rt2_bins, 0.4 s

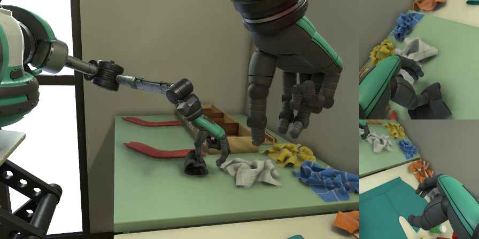R 503 -380 278, -1 1 -100, 89 45 0, 49, tips 15 15 125, 23 79 126, 6 79 126, -10 40 66, -22 39 59. L 581 61 44, -3 1 -100, -96 28 3, 38, tips 15 -20 124, 24 -73 125, 6 -73 125, -10 -40 66, -21 -39 59. Base. Camera 312 -685 377, 22 94 -26, 98 -21 4

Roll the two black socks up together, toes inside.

0 128 128 128 128 128 128 124 128 128 128 128 128 128 128 128 128 128 128 128 128 128 128 123 130 143 127 128 128 123 128 131 128 128 125 128 128 124 128 128 128 128 128 128 128 128 128 128
